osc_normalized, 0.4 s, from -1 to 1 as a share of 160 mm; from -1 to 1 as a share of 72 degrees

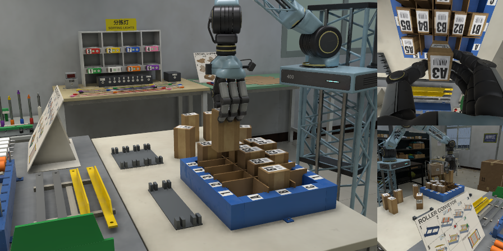R 748 147 281, 1 0 -100, 29 96 0, 47, tips 0 -37 176, 30 33 178, 0 33 179, -30 34 178. Camera 1575 1032 548, -59 -77 -25, -79 61 -2

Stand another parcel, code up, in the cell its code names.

[-0.007, -0.007, -0.324, 0.009, 0.012, -0.007, 0.58, 0.000, 0.000, 0.000, 0.000, 0.000, 0.000, 0.000, 0.000, 0.000, 0.000, 0.000, 0.000]
